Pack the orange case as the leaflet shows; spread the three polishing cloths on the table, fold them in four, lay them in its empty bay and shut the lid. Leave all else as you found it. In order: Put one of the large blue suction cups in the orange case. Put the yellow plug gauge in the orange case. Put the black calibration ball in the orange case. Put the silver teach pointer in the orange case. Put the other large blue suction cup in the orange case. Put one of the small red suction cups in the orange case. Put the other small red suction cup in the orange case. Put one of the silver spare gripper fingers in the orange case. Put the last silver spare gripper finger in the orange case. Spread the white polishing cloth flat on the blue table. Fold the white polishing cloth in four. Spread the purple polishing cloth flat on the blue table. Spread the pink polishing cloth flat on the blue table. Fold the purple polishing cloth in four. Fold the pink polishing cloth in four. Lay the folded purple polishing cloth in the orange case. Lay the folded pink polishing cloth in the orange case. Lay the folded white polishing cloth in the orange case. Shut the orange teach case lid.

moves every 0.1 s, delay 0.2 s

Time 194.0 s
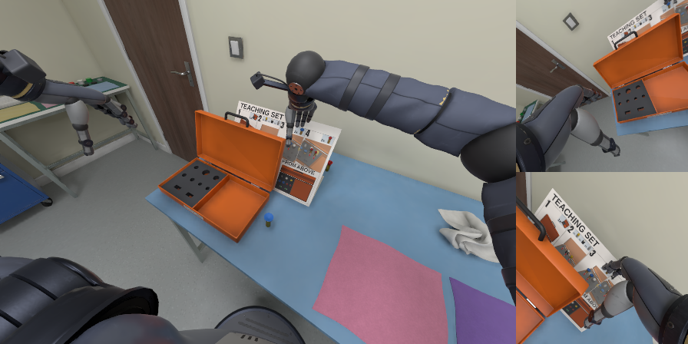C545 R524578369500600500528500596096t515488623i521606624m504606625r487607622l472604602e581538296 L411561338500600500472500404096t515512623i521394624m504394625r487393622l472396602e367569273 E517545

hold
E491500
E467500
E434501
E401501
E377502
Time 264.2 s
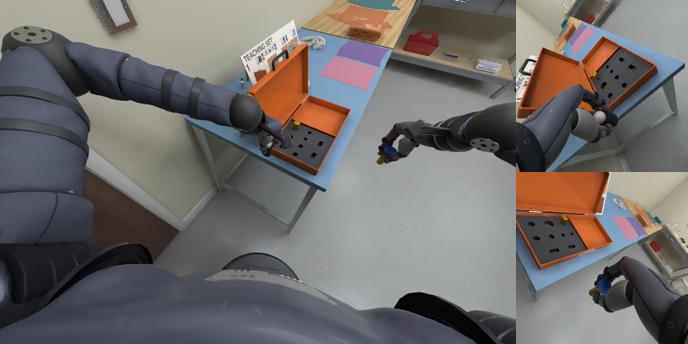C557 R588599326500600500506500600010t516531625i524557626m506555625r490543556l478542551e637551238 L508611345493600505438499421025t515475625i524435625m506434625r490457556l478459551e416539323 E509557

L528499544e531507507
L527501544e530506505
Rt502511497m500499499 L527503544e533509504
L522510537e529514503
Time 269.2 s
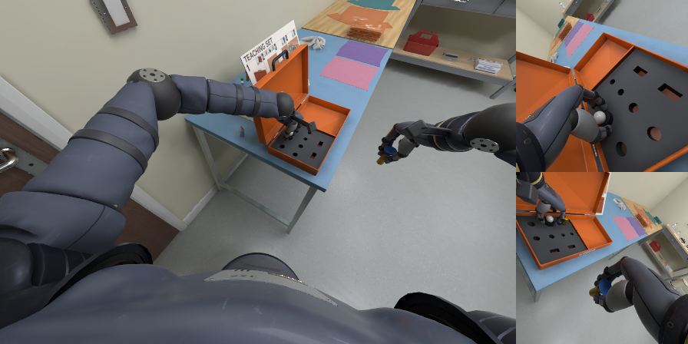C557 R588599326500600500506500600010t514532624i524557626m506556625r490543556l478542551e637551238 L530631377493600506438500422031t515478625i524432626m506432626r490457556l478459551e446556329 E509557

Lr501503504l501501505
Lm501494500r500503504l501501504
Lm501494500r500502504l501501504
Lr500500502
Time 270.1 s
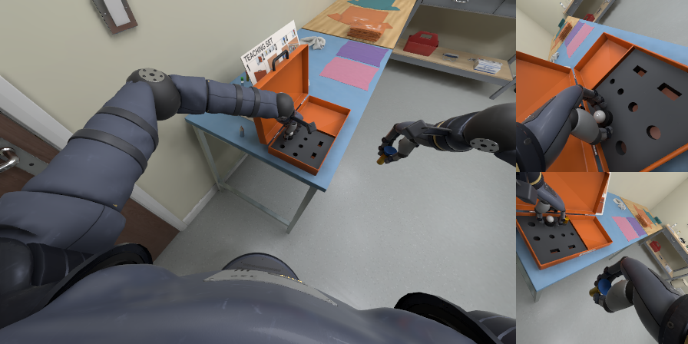C557 R588599326500600500506500600010t515531624i524557626m506556625r490543556l478542551e637551239 L530631377493600506438501422038t515480625i524427626m506428625r490461565l479461559e446556329 E509557

Re500501500 L501481502m500493501e500486500
L500471501m500495501
L496465493
L489463482m500504500
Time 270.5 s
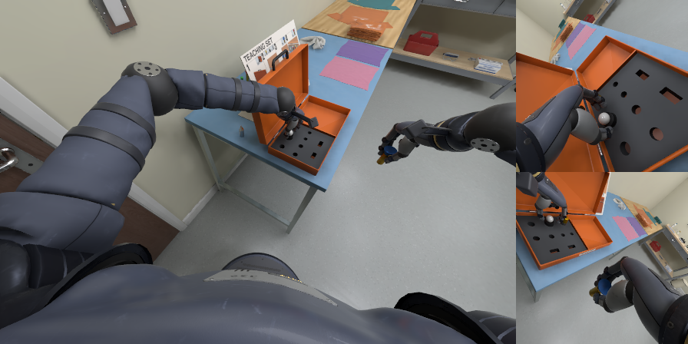C558 R588598326500600500506500600010t515531624i524557626m506556625r490543556l478542551e637551238 L530625377493600506438500422041t515480625i524427626m506422626r490460566l479461559e446553329 E509557

L481471471e473476497
L475485463m500505499e470482496
L473496457t500501500i500499500e468488495
L472499455m500501500e469492494
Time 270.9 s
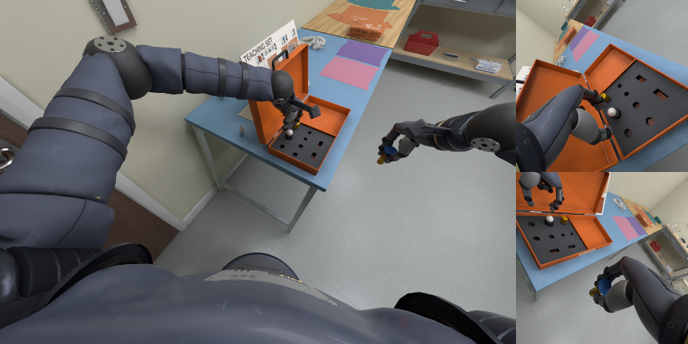C557 R588598326500600500506500600010t515531624i524557626m506556625r490543556l478542551e637551238 L525612368493600506438501422040t515480625i524427626m506424626r490460566l479461559e438543328 E509557

L470499457m500499500e470495493
L468500459m500499500e468495491
L463500467499502500500
L456499480498503500500
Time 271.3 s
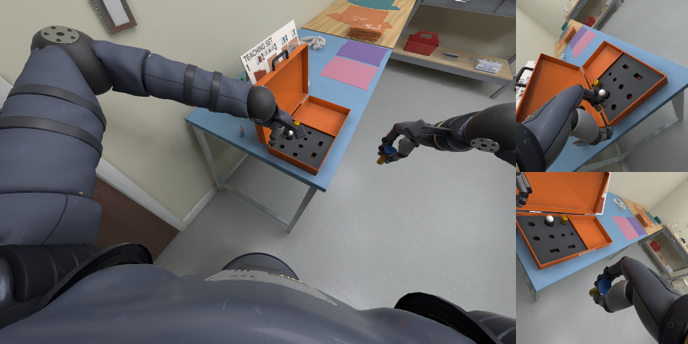C557 R588599326500600500506500600010t515531624i524557626m506556625r490543556l478542551e637551238 L513611350494600506438501422040t515481625i524426626m506425625r490460566l479461559e424539326 E509557

L450499493497504499500
L448499503497505498500e446501471
L449499511498506498500e451498468
L451499517498506499500e457500468
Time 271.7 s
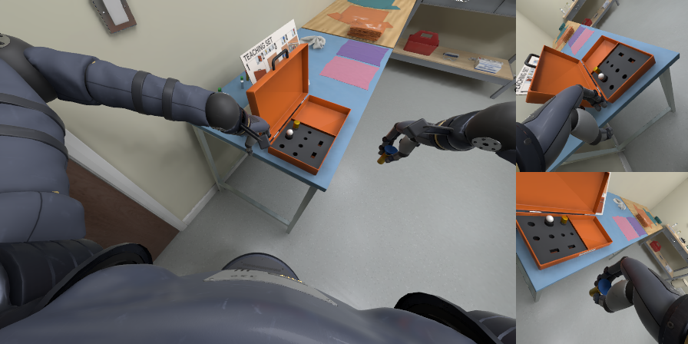C557 R588598326500600500506500600010t515531624i524557626m506556625r490543556l478542551e637551238 L494610343495600504434500425041t515481625i524426626m506425625r490460566l479461559e405539318 E509557

L457501525498506500500e470502475
L464503535499506500500
L473506543500507500500
L483508547500506500500
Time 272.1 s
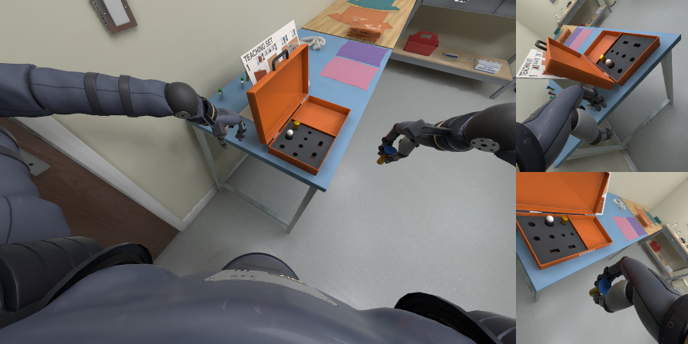C557 R588598326500600500506500600010t515531624i524557626m506556625r490543556l478542551e637551238 L474610352497600502428499431041t515481625i524426626m506425625r490460566l479461559e387539306 E509557

L498509547500505500500
L514511544
L524511539e534507527
L526510532e534505524
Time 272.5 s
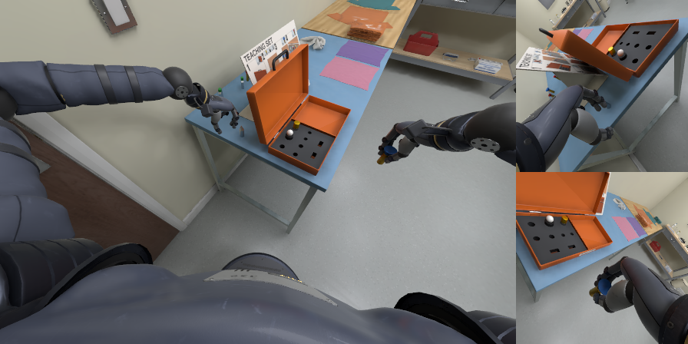C557 R588598326500600500506500600010t515531624i524557626m506556625r490543556l478542551e637551238 L470614371498600502422500437041t515481625i524426626m506425625r490460566l479461559e389542308 E509557

L522507525
L516506518
L509504510
L504501504
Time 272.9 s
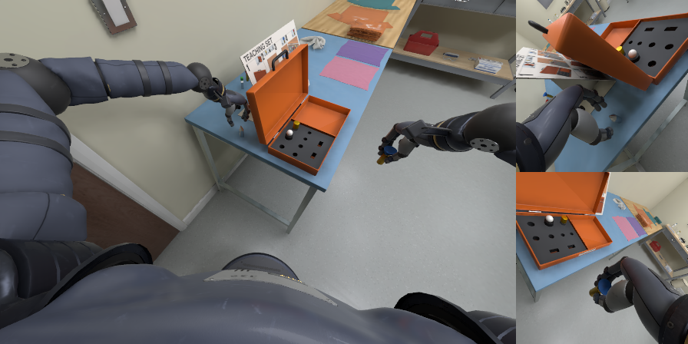C558 R588599326500600500506500600010t515531624i524557626m506556625r490543556l478542551e637551238 L479618384498600502422499437041t515481625i524426626m506425625r490460566l479461559e402545318 E509557

hold
hold
hold
hold
Rt501510498 L499512499
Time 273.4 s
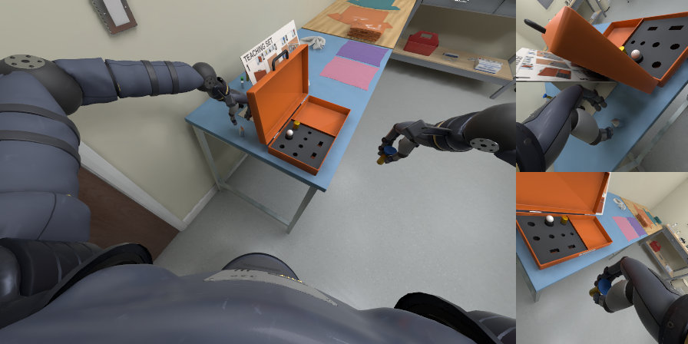C557 R588599326500600500506500600010t515531624i524557626m506556625r490543556l478542551e637551238 L481619386498600502422500437041t515481625i524426626m506425625r490460566l479461559e406547320 E509557

L498524498
L498529498
L499525500e504509502
L500518500501500500500
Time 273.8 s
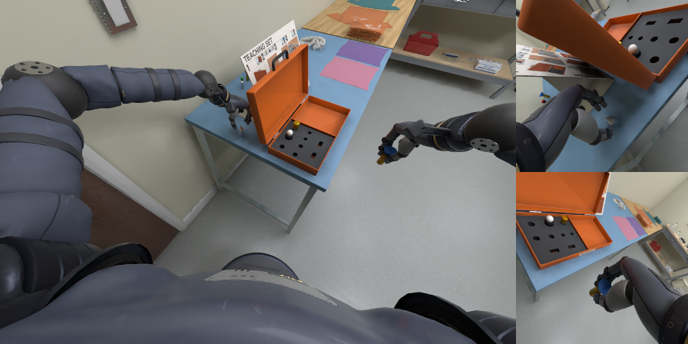C557 R588599326500600500506500600010t514531625i524557626m506556625r490543556l478542551e637551238 L480625386498600502422499437041t515481625i524426626m506425625r490460566l479461559e406549320 E509557

L500511500
L500505499
hold
L500500500
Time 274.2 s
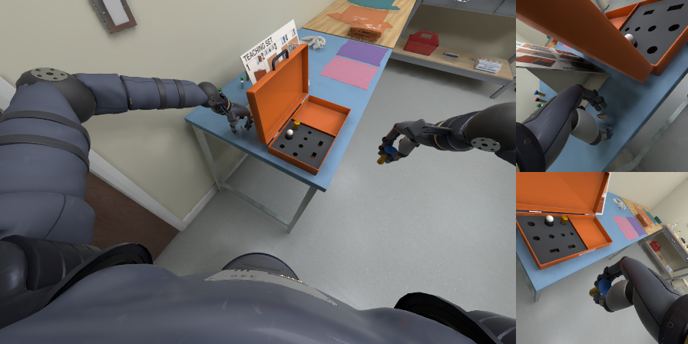C557 R588598326500600500506500600010t514531625i524557626m506556625r490543556l478542551e637551238 L480632385497600503422500437041t515481625i524426626m506425625r490460566l479461559e407552321 E509557

hold
Lt500495500i500505500m500504500
Lt500494500i500506500m500505500
Li500506500m500505500
Lt500495500i500507500m500505500
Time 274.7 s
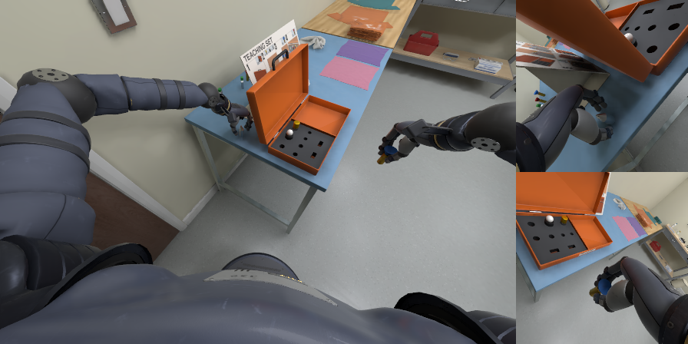C557 R588598326500600500506500600010t514531625i524557626m506556625r490543556l478542551e637551238 L480632385497600503422500437036t515479625i524428626m506427625r490460566l479461559e408552321 E509557

Lt500495500i500506500m500505500
Lt500495500i500507500m500505500
Lt500495500i500507500m500505500
Rt503511497 Lt500495500i500507500m500505500
